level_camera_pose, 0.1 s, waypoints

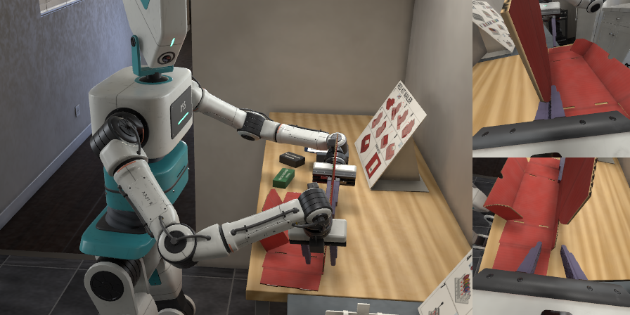R 215 780 1235, 17 84 52, 98 -7 -20, 50. L 279 794 1503, -18 50 -85, -98 0 21, 3. Base. Camera 830, 0 38 92, 100 -1 0
R554695559517584552598493480050 L570698626482550415402500521003 B500500500

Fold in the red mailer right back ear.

R549698566520585549597489480050 L570700626481550415402498521000
